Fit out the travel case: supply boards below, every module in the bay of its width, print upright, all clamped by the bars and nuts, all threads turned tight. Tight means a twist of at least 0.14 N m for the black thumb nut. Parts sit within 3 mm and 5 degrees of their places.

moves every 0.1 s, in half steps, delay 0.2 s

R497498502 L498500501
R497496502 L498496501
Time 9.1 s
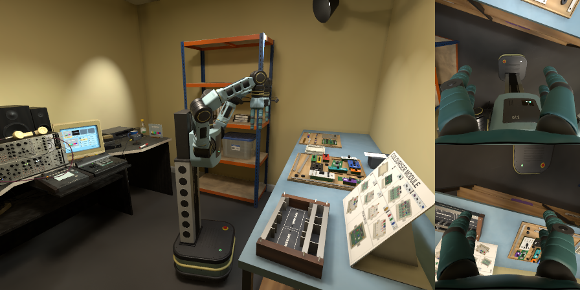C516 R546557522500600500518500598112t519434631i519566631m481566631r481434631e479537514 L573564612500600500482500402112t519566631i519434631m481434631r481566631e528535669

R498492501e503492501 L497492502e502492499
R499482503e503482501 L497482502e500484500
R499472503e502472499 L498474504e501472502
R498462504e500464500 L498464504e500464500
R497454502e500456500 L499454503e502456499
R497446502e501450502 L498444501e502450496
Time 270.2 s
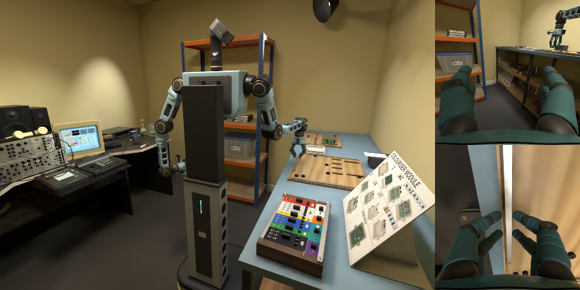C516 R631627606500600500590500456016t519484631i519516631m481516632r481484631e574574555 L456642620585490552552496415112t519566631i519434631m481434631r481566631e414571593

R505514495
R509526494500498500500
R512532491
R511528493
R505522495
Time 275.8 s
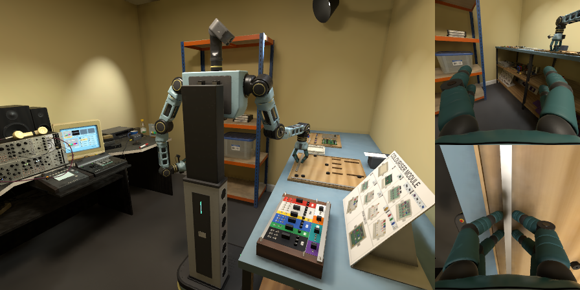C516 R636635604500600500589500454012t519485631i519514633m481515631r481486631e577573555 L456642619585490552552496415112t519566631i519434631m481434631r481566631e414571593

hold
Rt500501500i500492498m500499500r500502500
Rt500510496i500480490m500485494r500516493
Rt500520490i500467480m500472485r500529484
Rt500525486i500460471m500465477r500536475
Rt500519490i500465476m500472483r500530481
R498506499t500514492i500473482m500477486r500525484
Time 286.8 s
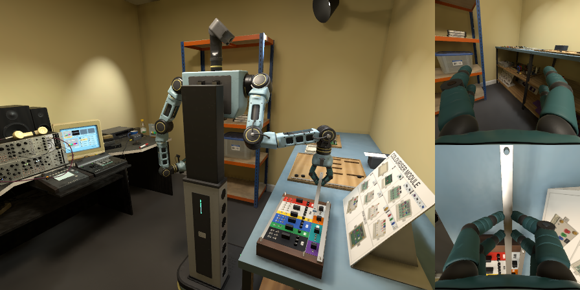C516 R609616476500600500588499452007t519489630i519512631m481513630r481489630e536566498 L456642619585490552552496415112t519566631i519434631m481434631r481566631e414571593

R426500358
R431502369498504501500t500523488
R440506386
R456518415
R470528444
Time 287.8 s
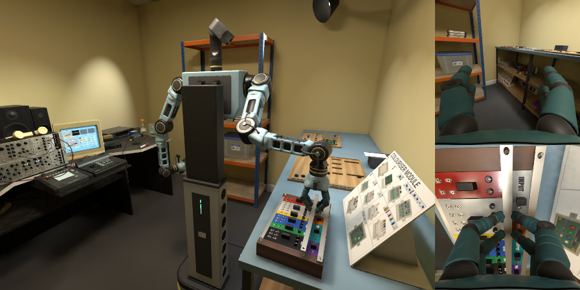C516 R590620439500600499587500450007t519489630i519512631m481513630r481489630e532557489 L456642619585490552552496415112t519566631i519434631m481434631r481566631e414571593

R501498502498502501500
hold
R504502501499500502500
R506504500
R506508500
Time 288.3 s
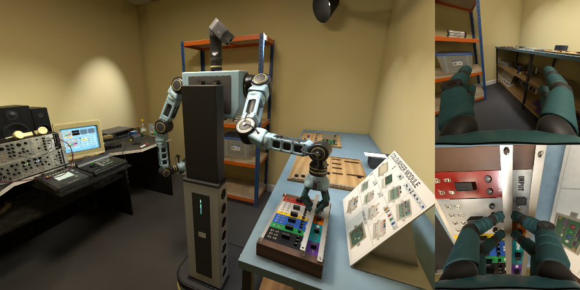C516 R590620439500600499586500450007t519489630i519512631m481513630r481489630e532557489 L456642619585490552552496415112t519566631i519434631m481434631r481566631e414571593

R504508501
R502510501
R501510502
R501508502
R501506502
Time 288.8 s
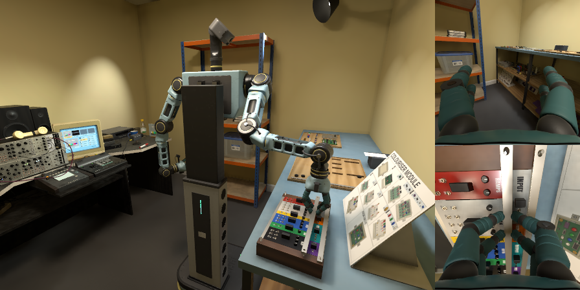C516 R590623439499600499587500450007t519489630i519512631m481513630r481489630e534558489 L456642619585490552552496415112t519566631i519434631m481434631r481566631e414571593

hold
R501502502
R501502502
hold
hold
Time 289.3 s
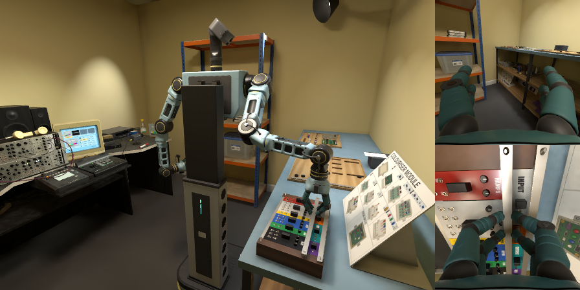C516 R590624439499600499587500450007t519489630i519512631m481513630r481489630e534558489 L456642619585490552552496415112t519566631i519434631m481434631r481566631e414571593

hold
hold
hold
R502498501
R503498503
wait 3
R502502501t500517492i500471483m500472484r500527484
R503502503t500506498i500489496m500490496r500510496
R503502503t500499500i500501500m500501500r500499500
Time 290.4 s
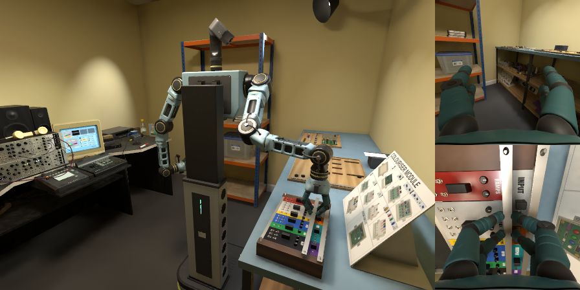C516 R590624439499600499587500450007t519489630i519512631m481513630r481489630e534558489 L456642619585490552552496415112t519566631i519434631m481434631r481566631e414571593

Rt500497500i500503500m500503500r500497500
Ri500503500m500503500r500497500
hold
Rt500499500m500501500
Rm500499500
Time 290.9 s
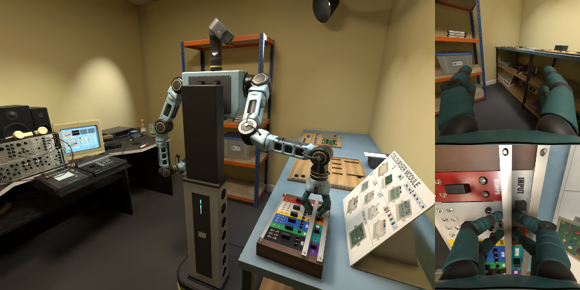C516 R591624439499600499587500450014t519485631i519515631m481516631r481486631e534558489 L456642619585490552552496415112t519566631i519434631m481434631r481566631e414571593

R501490502t500501500i500499500m500498500r500501500
R501474502t500501500i500499500m500499500r500500499
R501458502t500500501i500500499r500499500
R501452502t500499500i500501500
R501460502t500499500i500501500
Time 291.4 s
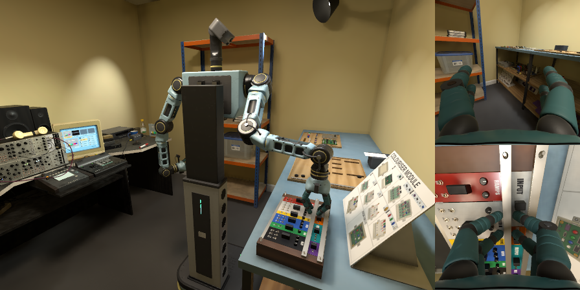C516 R591621439499600498587500450014t519485631i519515631m481515631r481485630e533557489 L456642619585490552552496415112t519566631i519434631m481434631r481566631e414571593

R501476502t500499500m500501500
hold
hold
hold
B501501500
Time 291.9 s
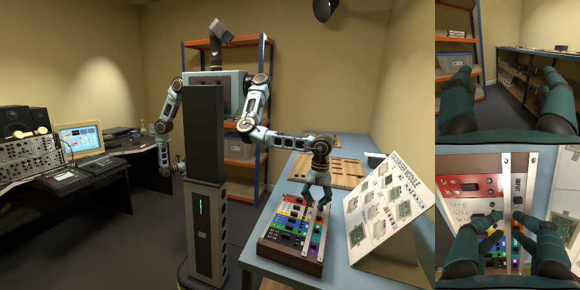C516 R591616439499600499587500450015t519484631i519516631m481516631r481484631e532556488 L456642619585490552552496415112t519566631i519434631m481434631r481566631e414571593

B507507500
R501498502 B518517499
R498496507498500501500 B530527499
B536532499
R495492514 B536532499
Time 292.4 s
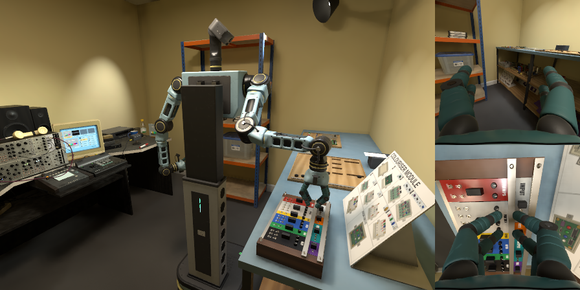C516 R588616446499600499587501450016t519484631i519516631m481516631r481484631e529556497 L454641627585490552552497414112t519566631i519434631m481434631r481566631e412571602

B529526499
B517516499
hold
hold
hold
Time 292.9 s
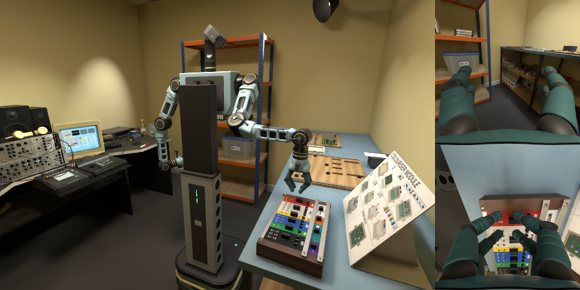C516 R582615465499600498586500450016t519484631i519516631m481516631r481484631e525556512 L448642645585490551551496414112t519566631i519434631m481434631r481566631e407571618

hold
hold
hold
hold
R501502498
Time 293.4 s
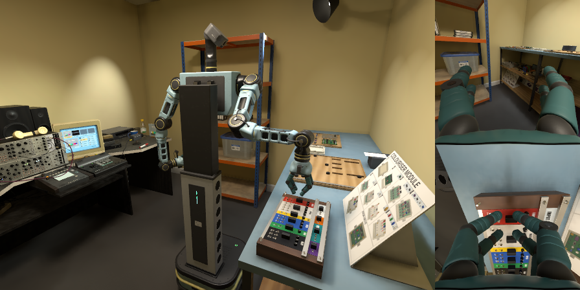C516 R583615464499600498586500450016t519484631i519516631m481516631r481484631e524556512 L449642644585490551551496414112t519566631i519434631m481434631r481566631e407571618

hold
hold
hold
hold
R516498519500512500500
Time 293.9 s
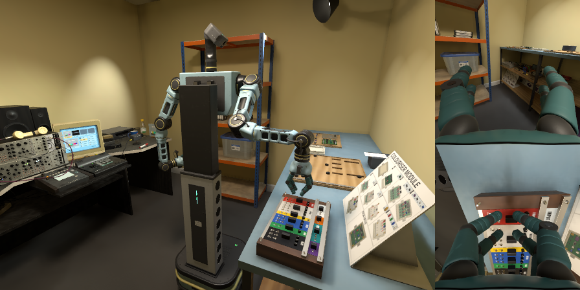C516 R583616463499600498586500450016t519484631i519516631m481516631r481484631e524556512 L449642644585490551551496414112t519566631i519434631m481434631r481566631e407571618

R532496535500524500500
R556496561500542500500
R574498581500556500500
R589500596500568500500
R595504604501574498500
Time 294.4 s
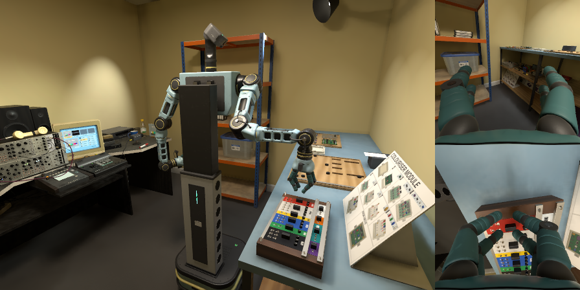C516 R592615473498600498571500429016t519484631i519516631m481516631r481484631e528560515 L449642644585490551551496414112t519566631i519434631m481434631r481566631e407571618

R601508609501578498500
R603512610499578498500
R603518610499578498500
R603522610499576498500
R605526610499576498500
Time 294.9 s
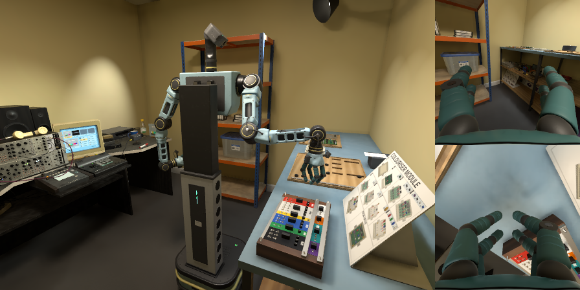C516 R614618496499600499522500402016t519484631i519516631m481516631r481484631e543570524 L449642644585490551551496414112t519566631i519434631m481434631r481566631e407571618

R605530610499574498500
R602532605499572498500
R593532597499566498500
R575528577499554498500
R555522557499540498500
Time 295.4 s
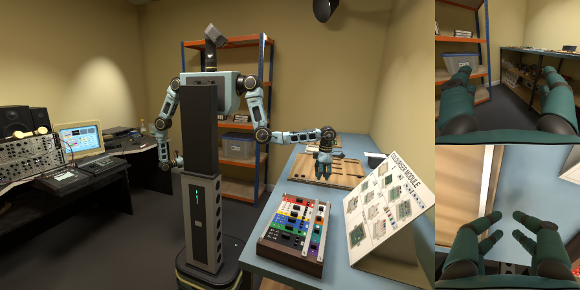C516 R634624516499600500474500404016t519484631i519516631m481516631r481484631e562575539 L449642644585490551551496414112t519566631i519434631m481434631r481566631e407571618

R532514533499524498500
hold
hold
R500498500499500498500
hold
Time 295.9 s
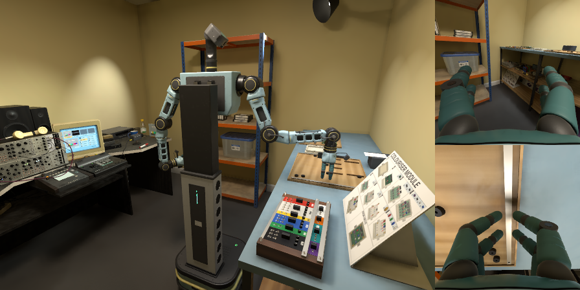C516 R641627523499600500456500410016t519484631i519516631m481516631r481484631e568574545 L449642644585490551551496414112t519566631i519434631m481434631r481566631e407571618

hold
R498500501
R498502501
R498512501
R501522502
R501528502
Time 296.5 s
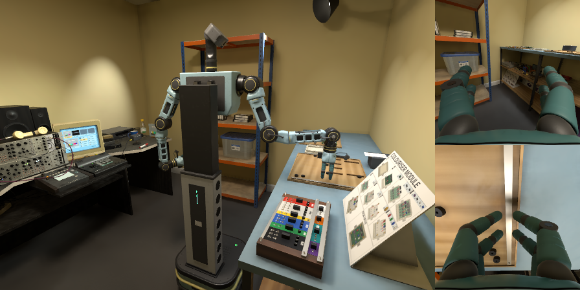C516 R641628523500600500456500410016t519484631i519516631m481516631r481484631e568575545 L449642644585490551551496414112t519566631i519434631m481434631r481566631e407571618

R502528501
R500522500
R500516500
R500512500
R500510500
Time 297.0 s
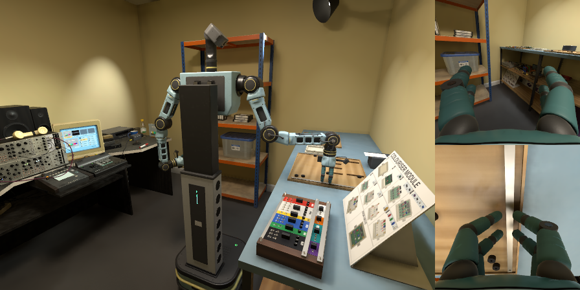C516 R642633524500600500456500410016t519484631i519516631m481516631r481484631e569574545 L449642644585490551551496414112t519566631i519434631m481434631r481566631e407571618

R501506502
hold
R502500506
R502500508
R503500510
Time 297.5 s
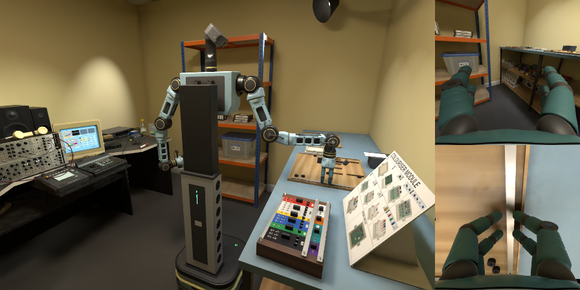C516 R642634524500600500456500410016t519484631i519516631m481516631r481484631e569574546 L449642644585490551551496414112t519566631i519434631m481434631r481566631e407571618

R505500511i500499500
R505500511
R505502511i500498500m500499501
R503502510502500499500m500498501
hold
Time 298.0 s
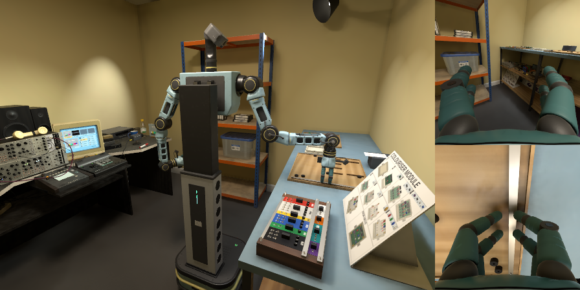C516 R643634526500600499456499410017t519484631i519517631m481517631r481484631e570574546 L449642644585490551551496414112t519566631i519434631m481434631r481566631e407571618

R501504504
Ri500497499
Ri500496499m500497499
hold
R500502500m500496499
R496496493500502500500i500496499
R492494488i500496499
R492496488500504500500
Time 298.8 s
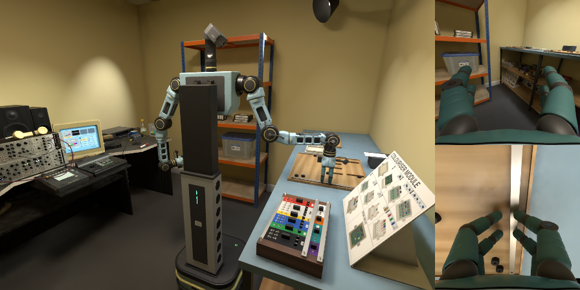C516 R643634526500600500456500410016t519484631i519516631m481516631r481484631e570574546 L449642644585490551551496414112t519566631i519434631m481434631r481566631e407571618

R493500491i500501500m500501500
R496506495
R498506499m500502500
R501504502
Ri500501500
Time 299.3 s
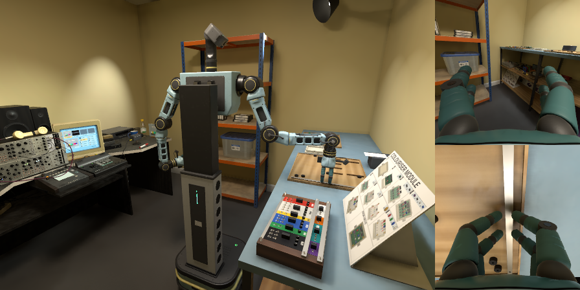C516 R642634524500600500454500411015t519484631i519515631m481515631r481484631e569574546 L449642644585490551551496414112t519566631i519434631m481434631r481566631e407571618

R501500504
R501500504
R502500506
R502500508
R505500509
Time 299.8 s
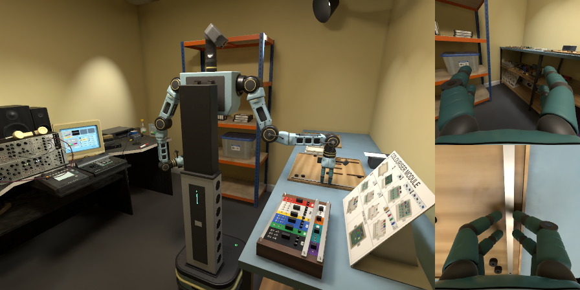C516 R642634525500600500454500411016t519484631i519516631m481517631r481484631e569574546 L449642644585490551551496414112t519566631i519434631m481434631r481566631e407571618

R505500509
R504500507i500499500m500499500
R502500506
hold
Rm500498500
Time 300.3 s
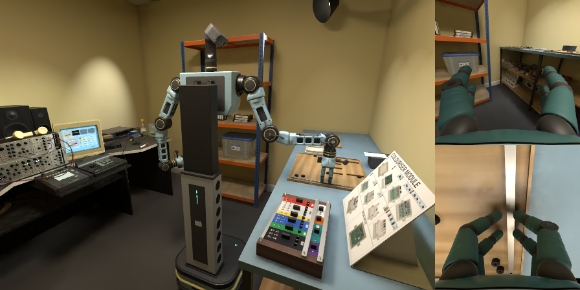C516 R643634526500600500454500411017t519484631i519517631m481517631r481484631e570574547 L449642644585490551551496414112t519566631i519434631m481434631r481566631e407571618

hold
Ri500498500
Rm500497499
hold
R497502497
R495504491502498499500
R495506491
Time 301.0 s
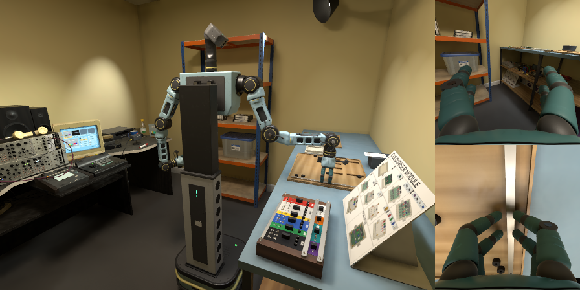C516 R643634526500600500454500411016t519484631i519516631m481516631r481484631e570574547 L449642644585490551551496414112t519566631i519434631m481434631r481566631e407571618

R496506495
R498506499
Ri500501500
Rm500500501
R500502500
